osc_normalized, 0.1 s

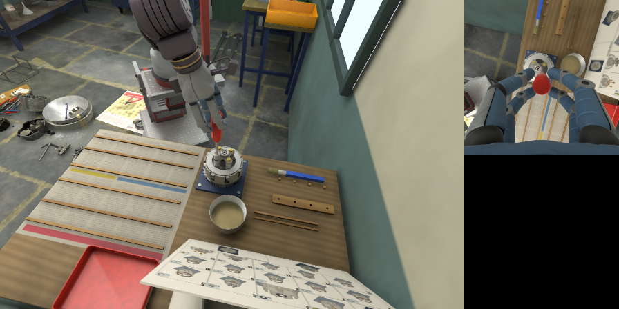R 844 -20 259, 13 30 -94, 93 -38 0, 20, tips 19 -18 147, 18 17 147, -18 17 147, -18 -18 147. Camera 1223 -175 626, -56 31 -77, 43 90 5

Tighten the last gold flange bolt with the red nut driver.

[0.000, 0.004, -0.001, -0.005, -0.006, 0.332, 0.69, 0.000, 0.000, 0.000, 0.000, 0.000, 0.000, 0.000, 0.000, 0.000, 0.000, 0.000, 0.000]
